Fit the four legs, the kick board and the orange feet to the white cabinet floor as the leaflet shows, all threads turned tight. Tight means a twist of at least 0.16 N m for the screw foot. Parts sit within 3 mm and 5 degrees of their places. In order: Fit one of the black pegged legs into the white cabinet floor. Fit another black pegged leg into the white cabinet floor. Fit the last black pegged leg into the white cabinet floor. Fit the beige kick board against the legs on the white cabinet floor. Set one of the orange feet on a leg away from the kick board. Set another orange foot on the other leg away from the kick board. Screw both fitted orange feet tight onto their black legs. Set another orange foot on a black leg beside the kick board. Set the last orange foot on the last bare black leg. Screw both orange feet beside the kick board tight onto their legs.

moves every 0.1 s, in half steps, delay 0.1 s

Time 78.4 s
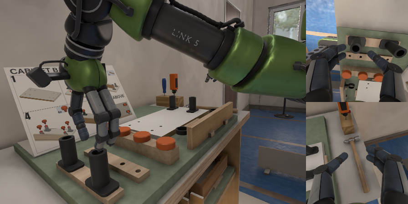C511 R582520495461571559580494560043t500469645i512530646m488530646e648509397 L469531326503600497423504564052t500535645i512466647m488466647e561507312

L504500501
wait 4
R501500499 L501500499
Re501494499 Le501494499
Re501484496 Le506486500
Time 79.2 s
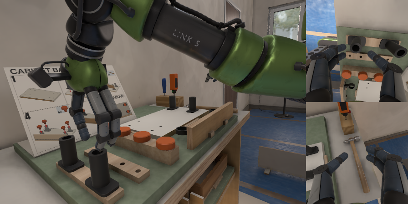C511 R582520495461571559580494560043t500469645i512530646m488530646e648508397 L469532326503600497423504564052t500535645i512466647m488466647e561507312

R503500500e502474491 Le508474500
Re504464490 Le511466499
Re505456488 Le514458499
Re505450488 Le514454499
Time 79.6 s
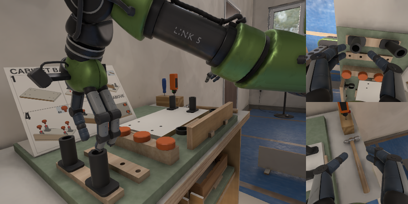C511 R582520495461571559580494560043t500469645i512530646m488530646e648503396 L469532326503600497423504564052t500535645i512466647m488466647e563502311

Re505448488 Le514450499
Re505446488 Le514448499
R501500499e504446490 Le514448499
Re502446491 Le511448499
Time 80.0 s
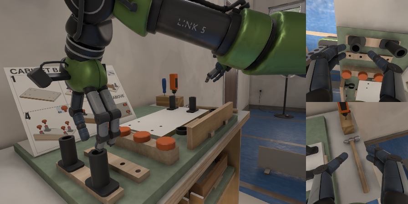C511 R582521495461571559580494560043t500469645i512530646m488530646e649495394 L469532326503600497423504564052t500535645i512466647m488466647e565494311

Re503450494 Le508452500
Re501456496 Le508458500
Re501464496 Le506464500
R501496499 L503496500
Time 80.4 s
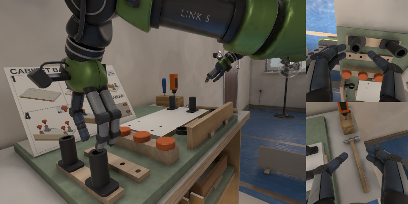C511 R582521495461571559580494560043t500469645i512530646m488530646e649487393 L469532326503600497423504564052t500535645i512466647m488466647e567487311

Re501482499 Le503482500
hold
L501498499
hold
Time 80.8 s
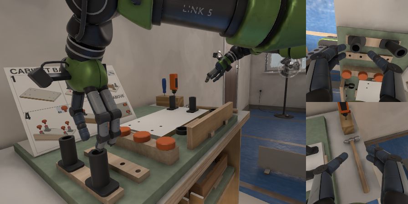C511 R582520495461571559580494560043t500469645i512530646m488530646e649485393 L469531326503600497423504564052t500535645i512466647m488466647e567485311

hold
hold
L501510499t500495500i500505500m500505500
L501524499
L501540499t500495500i500505500m500505500
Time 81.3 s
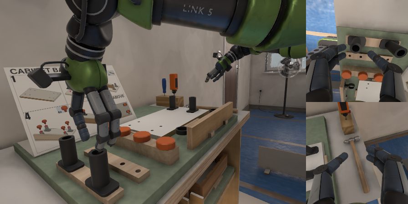C511 R582520495461571559580494560043t500469645i512530646m488530646e649485393 L469532326503600497423504564048t500533645i512468647m488468647e567485311

L501548499503500500500t500495500i500505500m500505500
L501546499t500495500i500505500m500505500
L501536499t500495500i500505500m500505500
Lt500495500i500505500m500505500
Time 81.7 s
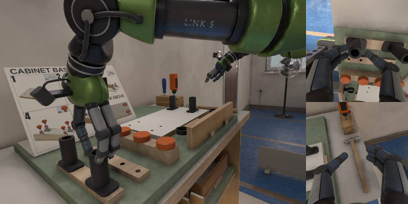C511 R582520495461571559580494560043t500469645i512530646m488530646e649485393 L469540326503600498423503564036t500527645i512474647m488474647e567485311

Lt500495500i500505500m500506500
L503496500t500495500i500500499m500501500
L503484500t500495500i500499500
R501500499 L500460500t500490497i500509498m500509497
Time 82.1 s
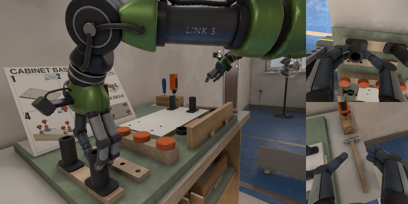C511 R582520495461571559580494560043t500469645i512530646m488530646e649485393 L469541326503600499423503564029t500522646i512476646m488476647e568485311

L501436501t500481491i500519494m500519493
L509422517500510500500t500474486i500525491m500526490
L522424539500524500500
L541442574499548501500t500480491i500519494m500521493
